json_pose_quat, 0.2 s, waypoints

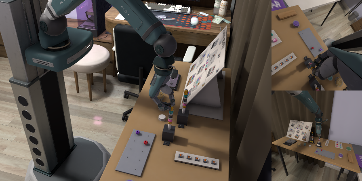R 648 -123 170, 57 21 -80, -75 -28 -60, 0, tips 11 38 123, 24 55 125, 6 49 123. Camera 866 -936 828, -33 74 -58, 91 41 1
{"arm": {"position": [0.648, -0.123, 0.170], "rotation": [0.261, -0.780, 0.539, -0.182], "gripper": 0.000, "thumb": [0.011, 0.038, 0.123], "index": [0.024, 0.055, 0.125], "middle": [0.006, 0.049, 0.123]}}

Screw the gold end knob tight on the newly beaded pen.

{"arm": {"position": [0.649, -0.122, 0.167], "rotation": [0.226, -0.682, 0.660, -0.221], "thumb": [0.020, 0.057, 0.116], "index": [0.021, 0.043, 0.120], "middle": [0.006, 0.046, 0.121]}}
